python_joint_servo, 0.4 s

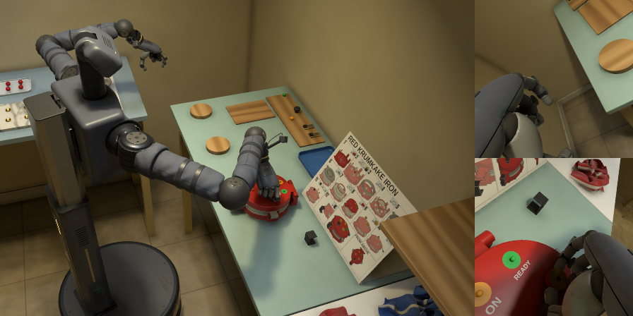R joints 81 64 -89 109 62 -115 142, 461 -416 77, 1 0 -100, -19 -98 0, 12, tips 17 28 106, 17 66 108, 7 45 62, -10 42 56, -22 41 51. L joints 123 94 -111 120 83 -65 18, 452 402 184, 0 0 -100, -98 18 0, 42, tips 15 -7 118, 15 -86 120, 7 -43 74, -10 -40 66, -21 -39 59. Torso joints 687. Base. Camera -355 -1297 1295, 45 60 -66, 82 -58 4
right.servo_j([1.416, 1.119, -1.551, 1.897, 1.075, -2.004, 2.476])
right.gripper.move(0.012)
right.move_thumb(0.017, 0.028, 0.106)
right.move_index(0.017, 0.066, 0.108)
right.move_middle(0.007, 0.045, 0.062)
right.move_ring(-0.010, 0.042, 0.056)
right.move_little(-0.022, 0.041, 0.051)
left.servo_j([2.144, 1.638, -1.945, 2.097, 1.446, -1.140, 0.313])
left.gripper.move(0.042)
left.move_thumb(0.015, -0.007, 0.118)
left.move_index(0.015, -0.086, 0.120)
left.move_middle(0.007, -0.043, 0.074)
left.move_ring(-0.010, -0.040, 0.066)
left.move_little(-0.021, -0.039, 0.059)
torso.move(0.687)
base.move(0.000, 0.000, 0.000)

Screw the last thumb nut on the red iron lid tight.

right.servo_j([1.414, 1.114, -1.548, 1.888, 1.087, -2.012, 2.486])
right.gripper.move(0.019)
right.move_thumb(0.017, 0.024, 0.107)
right.move_index(0.017, 0.069, 0.107)
right.move_ring(-0.010, 0.042, 0.057)
right.move_little(-0.021, 0.041, 0.051)
left.servo_j([2.145, 1.639, -1.946, 2.096, 1.447, -1.140, 0.311])
left.move_ring(-0.010, -0.040, 0.065)
